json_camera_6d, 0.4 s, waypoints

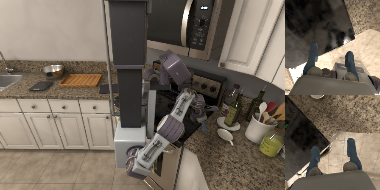R 323 161 863, 30 71 64, 29 57 -77, 72. L 285 21 1070, -1 87 50, 0 50 -87, 72. Base. Camera 794, 1 -87 -50
{"right": {"position": [0.323, 0.161, 0.863], "rotation": [0.910, -0.413, 0.032, 0.285, 0.569, -0.772], "gripper": 0.072}, "left": {"position": [0.285, 0.021, 1.070], "rotation": [1.000, 0.012, 0.006, 0.000, 0.497, -0.868], "gripper": 0.072}, "base": [0.000, 0.000, 0.000]}

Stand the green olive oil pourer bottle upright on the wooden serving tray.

{"right": {"position": [0.341, 0.138, 0.927], "rotation": [0.738, -0.674, -0.010, 0.489, 0.545, -0.682], "gripper": 0.072}, "left": {"position": [0.285, 0.021, 1.070], "rotation": [1.000, 0.012, 0.006, 0.000, 0.497, -0.868], "gripper": 0.072}, "base": [0.000, 0.000, 0.000]}
